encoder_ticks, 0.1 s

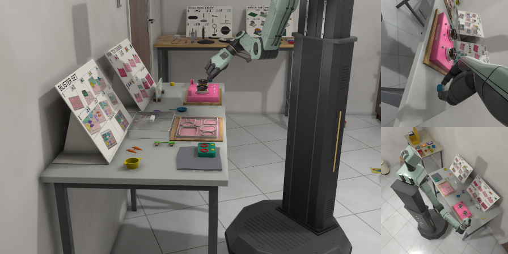R joints 112 30 65 50 -97 -142, 25 -601 52, 23 -55 -80, 92 39 -1, 6, tips 19 39 148, 22 74 150, 8 53 83, -13 49 74. Torso joints 679. Base. Camera 1319 1229 601, -50 -79 -35, -84 54 -1
3320,2384,2789,2619,939,435,6,19,39,148,22,74,150,8,53,83,-13,49,74,679,0,0,2048

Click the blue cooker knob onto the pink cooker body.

3323,2316,2928,2631,914,506,0,21,59,142,24,54,143,8,53,79,-13,49,71,679,0,0,2048
